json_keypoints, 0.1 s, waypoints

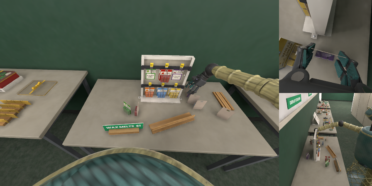R 909 44 68, -16 35 -93, 91 41 0, 72. Base. Head 33 45. Camera 118 44 687, 59 39 -71, 55 -84 0
{"arm": {"points": [927.2, 2.1, 179.5, 866.8, 24.9, 68.5, 950.4, 62.3, 68.4]}, "base": [0.0, 0.0, 0.000], "head": [0.581, 0.783]}

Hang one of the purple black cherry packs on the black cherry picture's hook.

{"arm": {"points": [927.2, 1.6, 182.3, 868.0, 25.1, 71.2, 949.3, 61.8, 71.5]}, "base": [0.0, 0.0, -0.001], "head": [0.576, 0.777]}
